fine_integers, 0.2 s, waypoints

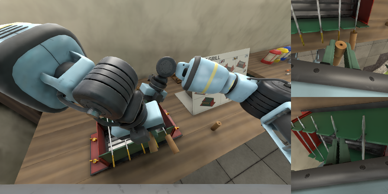R 449 11 122, -35 43 -83, 31 -79 -53, 4. L 318 -14 186, 5 -33 -94, 16 -93 33, 21. Base. Head 0 47. Camera 198 0 481, 69 0 -73, 0 -100 0
44900,1072,12174,-25382,-5530,3613,351,31843,-1427,18597,27954,2429,361,2069,0,0,0,2,8131

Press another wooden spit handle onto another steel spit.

44855,1073,12023,-25399,-5547,3603,0,28293,-4915,16509,27449,3550,-1367,35,3,3,0,-17,8110
